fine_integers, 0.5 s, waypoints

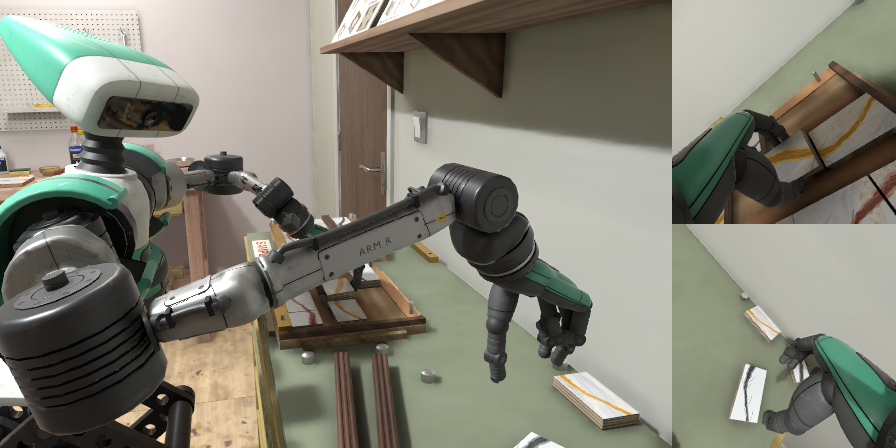R 550 -417 171, 0 1 -100, 96 28 0, 65, tips 15 7 124, 24 87 125, 6 87 125, -10 41 66, -21 39 60. L 456 113 68, 7 2 -100, -100 1 -7, 51, tips 15 -15 124, 24 -81 125, 6 -80 125, -10 -42 56, -22 -42 51. Base. Camera 242 -888 463, 20 95 -25, 98 -22 -2
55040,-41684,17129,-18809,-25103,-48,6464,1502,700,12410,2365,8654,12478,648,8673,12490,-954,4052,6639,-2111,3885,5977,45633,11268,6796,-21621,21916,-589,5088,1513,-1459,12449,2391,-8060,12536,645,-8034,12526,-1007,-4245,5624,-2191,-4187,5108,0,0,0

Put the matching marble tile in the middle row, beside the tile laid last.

55041,-41686,17132,-18810,-25102,-49,6498,1508,670,12409,2363,8674,12478,644,8693,12493,-956,4059,6644,-2134,3928,5931,45339,10843,5484,-21801,22090,-139,3608,1489,-1666,12447,2391,-7961,12537,645,-7941,12525,-1063,-4199,5684,-2141,-4150,5162,3,4,-3
